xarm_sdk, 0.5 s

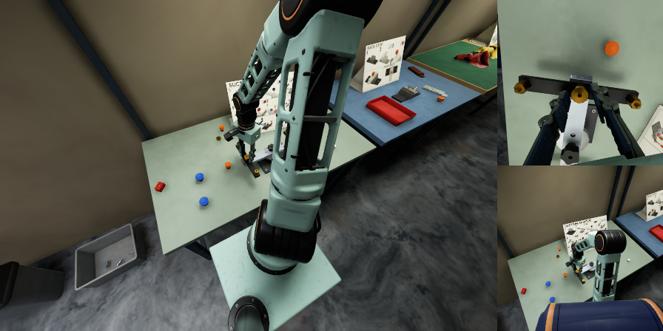R 409 -108 123, 0 0 -100, 92 39 0, 38. Base. Head -27 55. Camera -16 102 719, 51 -26 -82, -46 -89 0
arm.set_servo_cartesian([409.5, -107.7, 123.1, -179.9, 0.2, 113.2])
arm.set_gripper_position(236)
base.move(0.0, 0.0, 0.0)
head.move(-27.2, 55.0)

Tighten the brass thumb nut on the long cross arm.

arm.set_servo_cartesian([409.3, -107.4, 123.3, -180.0, 0.3, 113.9])
arm.set_gripper_position(6)
head.move(-27.1, 55.0)
